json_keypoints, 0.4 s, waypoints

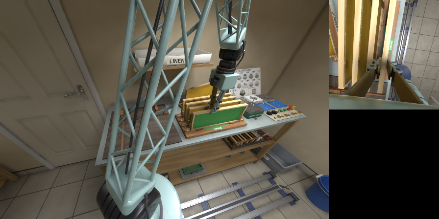R -503 -343 203, -1 0 -100, 2 100 0, 20. Base. Head -106 37. Camera -44 126 629, -22 -77 -60, -96 27 0
{"arm": {"points": [-502.1, -342.5, 322.7, -503.7, -362.9, 202.8, -502.8, -323.0, 202.7]}, "base": [0.0, 0.0, 0.000], "head": [-1.846, 0.647]}

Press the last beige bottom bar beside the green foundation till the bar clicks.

{"arm": {"points": [-502.5, -342.8, 322.7, -503.8, -370.4, 202.8, -502.7, -315.5, 202.7]}, "base": [-0.1, 0.0, 0.000]}
